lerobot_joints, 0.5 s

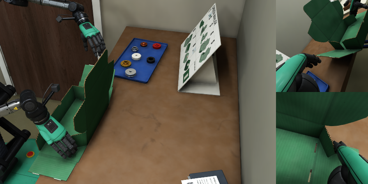R joints 35 34 -40 97 38 -82 62, 490 -140 816, -29 32 -90, 88 -29 -38, 96, tips 15 -36 107, 21 129 108, 4 130 109, -12 130 105, -30 124 84. L joints -7 64 6 106 96 -47 -43, 461 329 905, 19 -18 -97, -72 65 -26, 96, tips 15 15 122, 21 -108 123, 4 -110 123, -13 -110 120, -28 -107 100. Torso joints 287. Base. Camera 957 -803 1656, -18 75 -64, 97 23 0
{"right_j1.pos": 34.5, "right_j2.pos": 34.0, "right_j3.pos": -40.4, "right_j4.pos": 97.0, "right_j5.pos": 37.7, "right_j6.pos": -82.4, "right_j7.pos": 61.9, "right_grip.pos": 100, "right_thumb_x.pos": 15.3, "right_thumb_y.pos": -36.1, "right_thumb_z.pos": 106.9, "right_index_x.pos": 21.0, "right_index_y.pos": 128.8, "right_index_z.pos": 108.0, "right_middle_x.pos": 4.2, "right_middle_y.pos": 129.7, "right_middle_z.pos": 109.1, "right_ring_x.pos": -12.4, "right_ring_y.pos": 130.1, "right_ring_z.pos": 105.4, "right_little_x.pos": -30.4, "right_little_y.pos": 124.3, "right_little_z.pos": 84.4, "left_j1.pos": -7.3, "left_j2.pos": 63.8, "left_j3.pos": 5.5, "left_j4.pos": 106.3, "left_j5.pos": 95.8, "left_j6.pos": -47.5, "left_j7.pos": -42.8, "left_grip.pos": 100, "left_thumb_x.pos": 14.5, "left_thumb_y.pos": 15.1, "left_thumb_z.pos": 121.6, "left_index_x.pos": 20.8, "left_index_y.pos": -108.4, "left_index_z.pos": 122.6, "left_middle_x.pos": 4.4, "left_middle_y.pos": -109.7, "left_middle_z.pos": 123.3, "left_ring_x.pos": -12.5, "left_ring_y.pos": -109.9, "left_ring_z.pos": 120.1, "left_little_x.pos": -27.9, "left_little_y.pos": -107.4, "left_little_z.pos": 99.9, "t1.pos": 286.9, "forward.pos": 0.0, "left.pos": 0.0, "turn_left.pos": 0.0}

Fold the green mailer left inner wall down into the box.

{"right_j1.pos": 33.6, "right_j2.pos": 34.1, "right_j3.pos": -40.4, "right_j4.pos": 95.4, "right_j5.pos": 39.1, "right_j6.pos": -81.4, "right_j7.pos": 60.3, "right_grip.pos": 100, "right_thumb_x.pos": 13.2, "right_thumb_y.pos": -24.1, "right_thumb_z.pos": 113.9, "right_index_x.pos": 21.1, "right_index_y.pos": 128.5, "right_index_z.pos": 108.2, "right_middle_x.pos": 4.8, "right_middle_y.pos": 128.2, "right_middle_z.pos": 111.8, "right_ring_x.pos": -12.2, "right_ring_y.pos": 129.3, "right_ring_z.pos": 105.2, "right_little_x.pos": -30.5, "right_little_y.pos": 124.6, "right_little_z.pos": 83.7, "left_j1.pos": -7.2, "left_j2.pos": 63.8, "left_j3.pos": 4.9, "left_j4.pos": 106.8, "left_j5.pos": 95.3, "left_j6.pos": -47.2, "left_j7.pos": -41.9, "left_grip.pos": 100, "left_thumb_x.pos": 14.7, "left_thumb_y.pos": 15.0, "left_thumb_z.pos": 121.7, "left_index_x.pos": 20.8, "left_index_y.pos": -108.9, "left_index_z.pos": 122.1, "left_middle_x.pos": 4.0, "left_middle_y.pos": -109.9, "left_middle_z.pos": 123.5, "left_ring_x.pos": -12.5, "left_ring_y.pos": -110.1, "left_ring_z.pos": 120.0, "left_little_x.pos": -27.9, "left_little_y.pos": -107.5, "left_little_z.pos": 99.8, "t1.pos": 286.2, "forward.pos": 4.4, "left.pos": 4.3, "turn_left.pos": 0.0}
